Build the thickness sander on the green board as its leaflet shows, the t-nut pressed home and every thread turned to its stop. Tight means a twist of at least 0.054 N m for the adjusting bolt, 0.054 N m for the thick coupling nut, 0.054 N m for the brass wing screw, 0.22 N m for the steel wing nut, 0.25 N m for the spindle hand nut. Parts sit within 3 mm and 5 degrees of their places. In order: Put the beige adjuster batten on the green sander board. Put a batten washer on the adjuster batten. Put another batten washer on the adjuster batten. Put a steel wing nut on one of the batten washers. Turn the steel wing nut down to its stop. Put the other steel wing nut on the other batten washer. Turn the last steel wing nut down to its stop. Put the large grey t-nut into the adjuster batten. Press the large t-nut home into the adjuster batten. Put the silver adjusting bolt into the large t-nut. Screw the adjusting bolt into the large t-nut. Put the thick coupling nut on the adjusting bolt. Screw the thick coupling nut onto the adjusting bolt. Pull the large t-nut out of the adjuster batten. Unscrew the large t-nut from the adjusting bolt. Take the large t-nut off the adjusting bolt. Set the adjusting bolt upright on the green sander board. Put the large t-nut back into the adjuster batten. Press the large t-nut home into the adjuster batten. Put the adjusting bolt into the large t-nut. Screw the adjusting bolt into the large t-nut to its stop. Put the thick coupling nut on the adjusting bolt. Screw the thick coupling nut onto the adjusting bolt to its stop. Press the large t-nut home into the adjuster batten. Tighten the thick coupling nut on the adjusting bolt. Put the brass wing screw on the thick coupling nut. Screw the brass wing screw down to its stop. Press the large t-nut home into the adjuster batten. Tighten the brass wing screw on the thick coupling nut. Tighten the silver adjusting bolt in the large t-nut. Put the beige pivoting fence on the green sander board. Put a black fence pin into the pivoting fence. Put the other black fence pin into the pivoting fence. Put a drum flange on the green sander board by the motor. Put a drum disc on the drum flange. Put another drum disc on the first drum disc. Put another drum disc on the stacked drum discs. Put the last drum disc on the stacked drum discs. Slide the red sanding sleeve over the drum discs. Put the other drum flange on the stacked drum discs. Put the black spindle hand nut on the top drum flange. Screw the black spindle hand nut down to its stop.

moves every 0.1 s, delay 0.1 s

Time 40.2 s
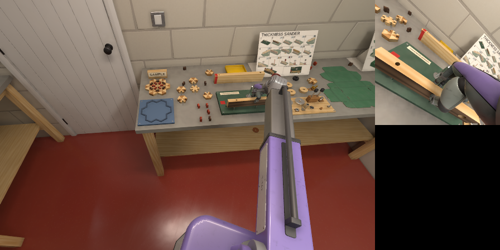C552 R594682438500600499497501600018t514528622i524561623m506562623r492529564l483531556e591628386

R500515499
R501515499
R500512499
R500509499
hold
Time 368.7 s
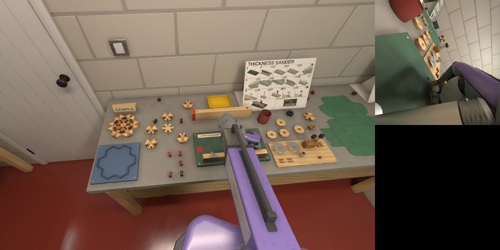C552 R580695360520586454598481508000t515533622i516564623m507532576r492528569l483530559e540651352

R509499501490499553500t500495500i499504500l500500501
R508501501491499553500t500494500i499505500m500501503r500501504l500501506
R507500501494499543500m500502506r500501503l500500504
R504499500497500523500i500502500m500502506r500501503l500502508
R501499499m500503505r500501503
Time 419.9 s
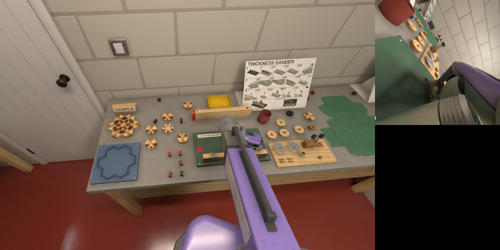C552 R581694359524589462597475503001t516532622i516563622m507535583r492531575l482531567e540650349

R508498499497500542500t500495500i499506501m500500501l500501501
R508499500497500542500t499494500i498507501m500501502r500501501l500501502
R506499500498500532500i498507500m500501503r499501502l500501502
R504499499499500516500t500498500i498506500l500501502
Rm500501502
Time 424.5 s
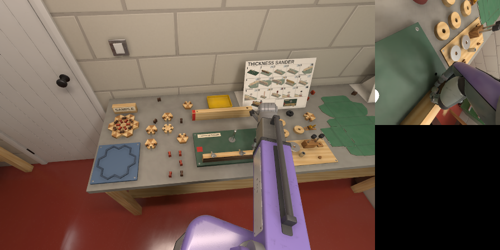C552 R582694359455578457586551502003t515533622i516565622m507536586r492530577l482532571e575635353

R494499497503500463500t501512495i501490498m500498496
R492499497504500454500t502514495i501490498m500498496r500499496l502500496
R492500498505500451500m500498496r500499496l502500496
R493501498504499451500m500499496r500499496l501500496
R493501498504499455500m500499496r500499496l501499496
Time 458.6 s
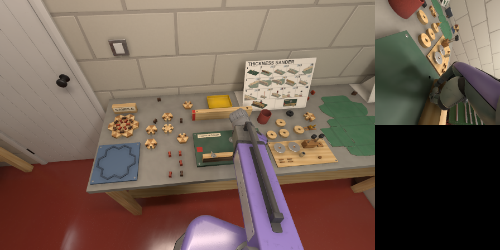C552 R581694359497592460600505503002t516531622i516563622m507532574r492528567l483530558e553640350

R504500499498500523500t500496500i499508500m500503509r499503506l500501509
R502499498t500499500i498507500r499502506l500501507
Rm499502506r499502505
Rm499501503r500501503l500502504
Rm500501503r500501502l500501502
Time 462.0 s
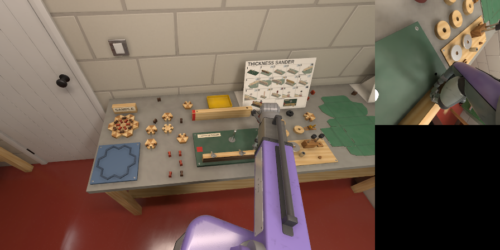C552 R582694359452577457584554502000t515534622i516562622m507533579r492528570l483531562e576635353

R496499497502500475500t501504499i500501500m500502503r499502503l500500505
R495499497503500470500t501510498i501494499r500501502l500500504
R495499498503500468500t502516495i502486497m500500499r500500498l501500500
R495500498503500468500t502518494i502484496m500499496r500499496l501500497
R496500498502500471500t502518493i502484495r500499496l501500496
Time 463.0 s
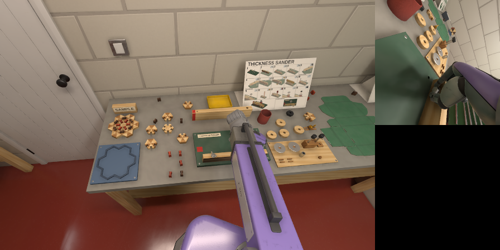C552 R581694359509592461600492504000t516533622i516562622m507533574r492528567l483531559e548643349

R501500499500501501500t500506498i500496499m500500499r500500499
R501500500500501503500t500499500i500501500r500499498l500500498
R502501500500500504500
R502500500500500505500t500499500i500501500
R501500500500500504500t500499500i500501500
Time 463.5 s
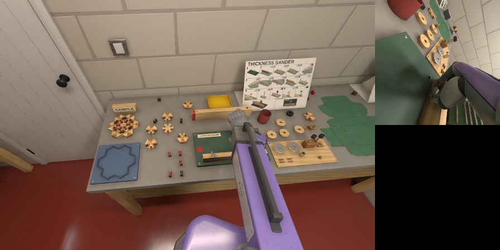C552 R581694359506592461600495503001t515532622i516563622m507533574r492529567l483530559e549642349

Rt501498500i500503500
Rt501493500i500507501m500500502r500500502l501500502
Rt500492500i499508501m500501503r499502505l501500505
Rm500501503r499501506l500501509
Rm500501503r499501506
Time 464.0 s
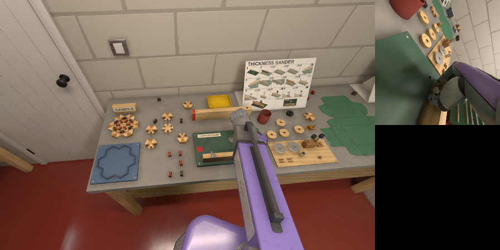C552 R581694359503592461600498503010t516526622i516569623m507533576r492529569l483530561e550642350

Rt500502500i500498500m500500507r500501503
R502499500499500508500m500501507r500501502
R504499500498500518500r500501501l500501502
R506499499498500526500t499501500m499502504r500501501l500501502
R506500498498500528500r500500501l500501502
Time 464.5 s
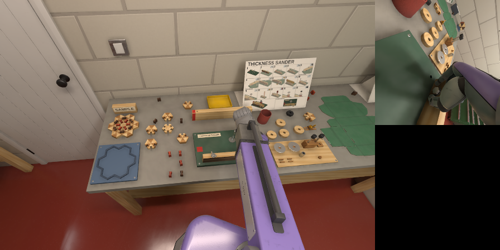C552 R581694359493591460600509503011t516526622i516569623m507535584r492531577l482531568e555639350

R505500498498500528500r500500501l500501502
R505500498498500528500i499500500
R504500498498500521500
hold
hold
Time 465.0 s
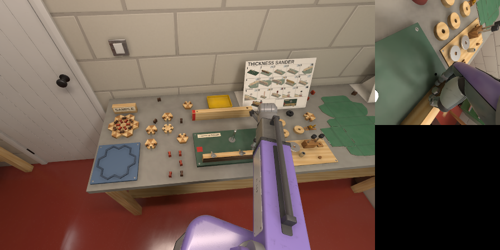C552 R582694359454578457586552503011t515526622i516569623m506536586r492530577l482532570e575635352

R498502498501501488500
R496501497502501474500i498499499r499502501
R493500497503500466500r499502501
R494499497503500467500
R496499497502500479500r499500500
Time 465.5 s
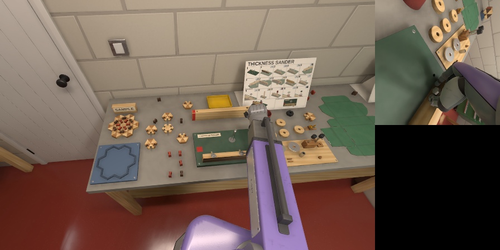C552 R581694359476588459596527503010t515526622i515567622m506536587r491532578l482532570e563637350

R499499497501500490500r500499500
hold
Ri498502501
Ri498503501
Rt500505500i499503501
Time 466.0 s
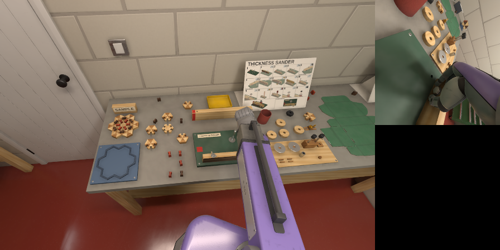C552 R581695359493592461600509504010t515526622i515567622m506536587r491531579l482532570e554640349

Rt500506499i499500500
Rt500506500i500496500
R501499498t500504500
Rt500501500i500498500
Rt501507498i501493499m500500499r500500498l501500499
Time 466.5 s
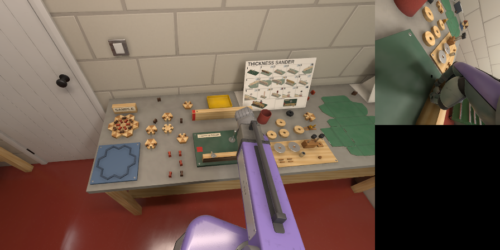C552 R581695359493592461600509504003t515532622i516565623m506536587r491531579l482532570e554640349

Rt501513495i502486497m501498496r500499496l501499496
Rt502518493i503481495l502499496
Rt501511496i501490498m501498496r500499496l502499496
Rt500504498i500497499m500498496r500499496l502500496
Rt499501499i499500500m500498496r500499496l501499496
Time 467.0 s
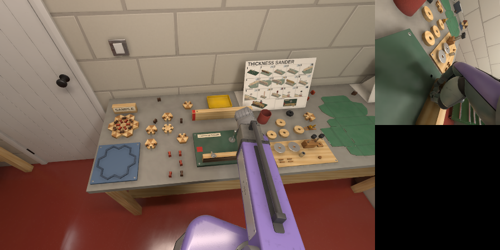C552 R581695359493592460600509503000t516534622i516561622m507534582r491530574l483531565e554640349

Rt499500500i499502500m500500497r500499496l500500499
R499499498500500494500t500504499i500499500m500501499r500500498l500500502
R498499498501500484500t500506498i500496499r500500498l500500502
R496499498502500476500t501509497i501492498m500500497r500500497l500500499
R496500498503500472500t501511496i501489497m500499496r500499496l501500497
R496501498502500472500t502514495i502486496m500499496r500499496l501500497
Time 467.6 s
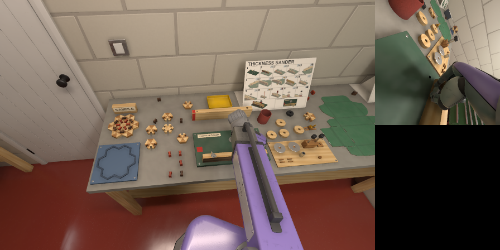C552 R581695359510592462599490503000t515534621i516562622m507534578r492529571l483531563e547644349

R496501498502500472500t501512496i501488497m500499496r500499496l501500497
R496501498502500477500t502514495i502486497m500499496r500500496
Rt502516494i503484496m500500496r500500496l500500498
Rt502515494
Rt501506498i501492498m500499496r500500496l500500497
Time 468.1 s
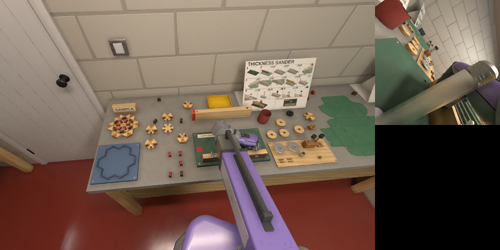C552 R580695359546582465588452503000t515535621i516562622m507532572r492528566l483531558e534657348

R500500499500500500500t499499500i498499500m500500499l501500499
Ri499500500m500500502r500501499l501500502
R501499500500500502500t500501500i500499500m500501502r500500501l500500502
R501499500500501504500t501501500i502499500r500500501l500500501
R501499500499500505500t501500500i501499500
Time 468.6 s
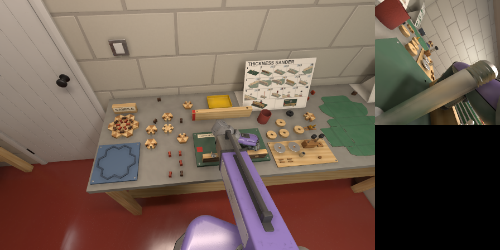C552 R580695359544582465588453503000t515534621i516564623m507533571r492528565l483531557e535657348

R501499501499500505500i501500500
Rt500499500
Rt500497500i500502500
Rt500494500i499506500m500500504r500500503l500500504
Rt500494500i498505500m500501510r500500505l500500505
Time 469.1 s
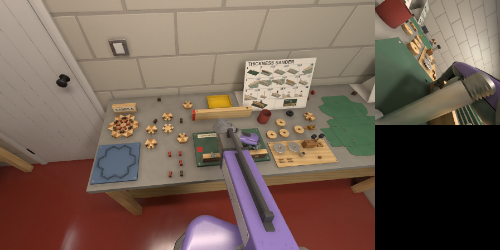C552 R580695359540584464591458503002t516532621i517565623m507533571r492528565l483531557e536655349

Rm500502511r499502508l500501509
Rm500501507r499502506l500501506
Rt499496500i499502500m499501505r499501503
Rt499495500i499504500m499501503r500501503l500501502
Rm500501503r500501503l500501502
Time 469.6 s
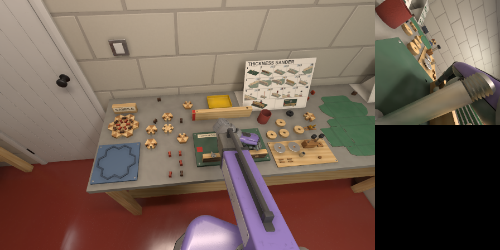C552 R580695359540584464591458503011t515526621i515570623m506534584r491530574l482531565e536655349

Ri500502500m500501502r500501503l500501502
Rm500501502l500500504
Rl500500504
Rt500500501l500500502
Rl500500501
hold
R501500499500500502500t500502500
R503499499499500512500t500504500i500496500
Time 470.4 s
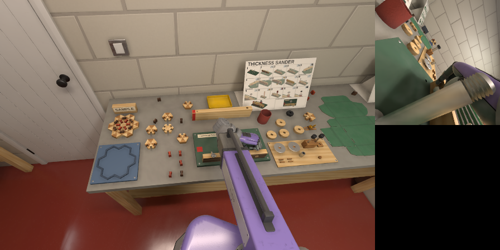C552 R580695359540584464591458503017t515523622i515573623m506536587r491531578l482532570e536655349

R505498499498500523500
R506497499498500529500t500502499i500499500
R506498498498500530500t501509498i501493499m500500498r500500498l500500499
R506498498498500530500t500501500i500499500m500501500r500500499l500501501
R506499498498501528500t500499500
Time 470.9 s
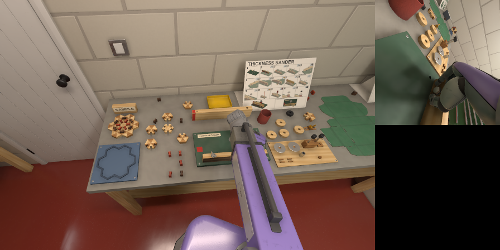C552 R581695359503592461600498504007t515530621i516567623m506536586r491531578l482532569e548643349

R504499498498500519500i499503500m500500501
R502499498499500508500
Ri498503500
hold
hold
R504500498498501519500i498503500
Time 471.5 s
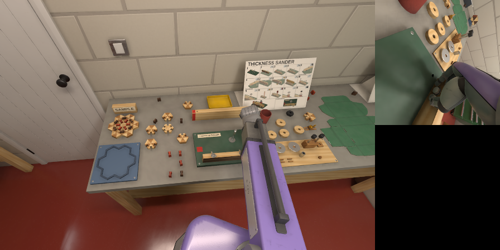C552 R581694359483590459598520503010t515527621i515568623m506536587r491531578l482533570e559638350

R506500498497501535500
R507500498498500531500
R503499497499500514500
R501501497i499502500r499501502
hold
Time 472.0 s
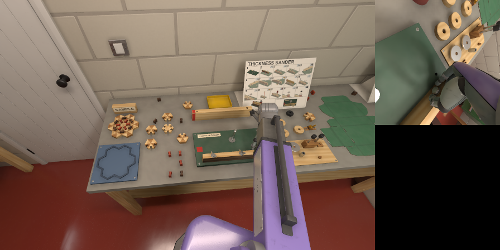C552 R582694359454578457585552503011t515527621i515570623m506536587r492530576l481532570e575635352

Rr499502502
Rt500502500i500499500
R501503497499500501500t500504501i500495500r500501501
R501504497i501492499
R500504497499500500500t500504501i500496500
Rt500504500i500497500r499502502
hold
